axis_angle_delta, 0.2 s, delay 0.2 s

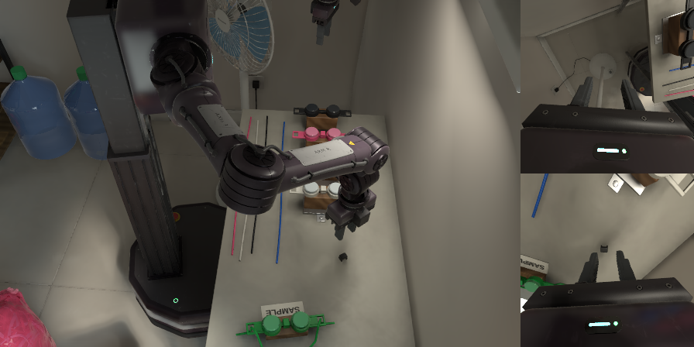R 417 -379 97, 0 0 -100, 88 47 0, 30. L 501 290 196, 0 0 -100, -55 -83 0, 47. Base. Camera 133 -992 1057, 8 65 -76, 99 -13 -1

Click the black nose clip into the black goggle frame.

right position: -0.1 -2.4 -6.4; rotation: -0.03 0.00 -1.00 8.6
left position: 0.0 0.0 0.0
base: 0.0 0.0 0.0
